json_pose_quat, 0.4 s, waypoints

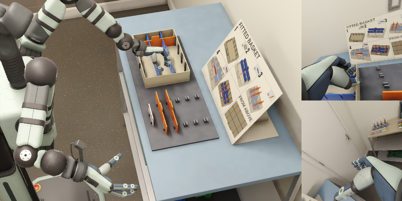R 315 -453 365, 92 30 -26, 20 -92 -34, 81, tips 13 -10 103, 18 89 104, 3 90 105, -11 90 102. L 603 140 129, 32 -49 -81, -91 -39 -13, 19, tips 13 -24 105, 18 -55 105, 3 -55 105, -11 -56 102. Base. Camera 226 -1112 1432, 16 63 -76, 96 -27 -2
{"right": {"position": [0.315, -0.453, 0.365], "rotation": [0.199, -0.794, 0.016, -0.574], "gripper": 0.081, "thumb": [0.013, -0.010, 0.103], "index": [0.018, 0.089, 0.104], "middle": [0.003, 0.090, 0.105], "ring": [-0.011, 0.090, 0.102]}, "left": {"position": [0.603, 0.140, 0.129], "rotation": [0.117, 0.782, -0.540, 0.288], "gripper": 0.019, "thumb": [0.013, -0.024, 0.105], "index": [0.018, -0.055, 0.105], "middle": [0.003, -0.055, 0.105], "ring": [-0.011, -0.056, 0.102]}, "base": [0.000, 0.000, 0.000]}

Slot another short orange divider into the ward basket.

{"right": {"position": [0.316, -0.453, 0.365]}, "left": {"position": [0.587, 0.018, 0.124], "rotation": [0.189, 0.629, -0.710, 0.253], "ring": [-0.011, -0.055, 0.103]}}
